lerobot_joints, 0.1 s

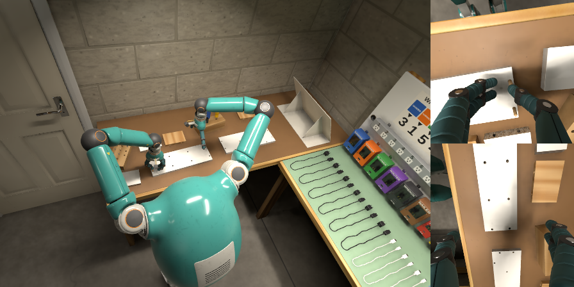R joints 148 84 -116 120 116 -78 63, 412 -247 173, 1 -1 -100, 99 -13 1, 126, tips 0 -81 142, 12 79 144, -12 80 144. L joints 139 39 -115 112 -68 54 156, 401 16 50, 2 2 -100, 34 94 2, 18, tips 0 18 146, 12 -16 147, -12 -17 146. Torso joints 429. Base. Camera -363 253 1234, 50 -40 -77, -50 -85 12
{"right_j1.pos": 148.2, "right_j2.pos": 84.3, "right_j3.pos": -116.5, "right_j4.pos": 120.2, "right_j5.pos": 115.8, "right_j6.pos": -78.0, "right_j7.pos": 62.8, "right_grip.pos": 100, "right_thumb_x.pos": 0.0, "right_thumb_y.pos": -81.0, "right_thumb_z.pos": 142.0, "right_index_x.pos": 11.5, "right_index_y.pos": 79.4, "right_index_z.pos": 143.6, "right_middle_x.pos": -11.5, "right_middle_y.pos": 79.8, "right_middle_z.pos": 143.6, "left_j1.pos": 139.2, "left_j2.pos": 38.7, "left_j3.pos": -114.5, "left_j4.pos": 112.0, "left_j5.pos": -68.1, "left_j6.pos": 54.0, "left_j7.pos": 156.4, "left_grip.pos": 14, "left_thumb_x.pos": 0.0, "left_thumb_y.pos": 18.1, "left_thumb_z.pos": 146.2, "left_index_x.pos": 11.5, "left_index_y.pos": -16.3, "left_index_z.pos": 146.8, "left_middle_x.pos": -11.5, "left_middle_y.pos": -16.9, "left_middle_z.pos": 146.4, "t1.pos": 428.8, "forward.pos": 0.0, "left.pos": 0.0, "turn_left.pos": 0.0}

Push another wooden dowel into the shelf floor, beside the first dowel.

{"right_j1.pos": 148.0, "right_j2.pos": 83.8, "right_j3.pos": -116.4, "right_j4.pos": 120.2, "right_j5.pos": 115.8, "right_j6.pos": -77.6, "right_j7.pos": 62.9, "right_grip.pos": 100, "right_thumb_x.pos": 0.0, "right_thumb_y.pos": -81.6, "right_thumb_z.pos": 141.8, "right_index_x.pos": 11.5, "right_index_y.pos": 79.2, "right_index_z.pos": 143.5, "right_middle_x.pos": -11.5, "right_middle_y.pos": 79.9, "right_middle_z.pos": 143.3, "left_j1.pos": 139.0, "left_j2.pos": 39.3, "left_j3.pos": -114.5, "left_j4.pos": 112.3, "left_j5.pos": -68.0, "left_j6.pos": 53.8, "left_j7.pos": 156.0, "left_grip.pos": 15, "left_thumb_x.pos": 0.0, "left_thumb_y.pos": 18.2, "left_thumb_z.pos": 146.6, "left_index_x.pos": 11.5, "left_index_y.pos": -16.7, "left_index_z.pos": 146.8, "left_middle_x.pos": -11.5, "left_middle_y.pos": -16.1, "left_middle_z.pos": 146.4, "t1.pos": 429.0, "forward.pos": 0.0, "left.pos": 0.2, "turn_left.pos": 0.0}
